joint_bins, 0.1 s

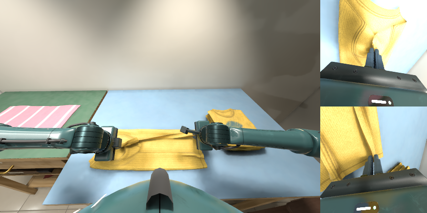R joints 66 52 -92 130 -148 78 -6, 425 -172 163, 55 1 -84, 84 1 55, 5. L joints 78 57 -100 140 45 -82 0, 361 184 185, 42 1 -91, 91 2 42, 3. Torso joints 359. Base. Head 0 41. Camera 113 0 625, 75 0 -66, 0 -100 0

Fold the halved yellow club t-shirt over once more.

126 129 127 130 123 128 130 16 124 128 125 130 121 127 131 1 128 128 128 128 128 128
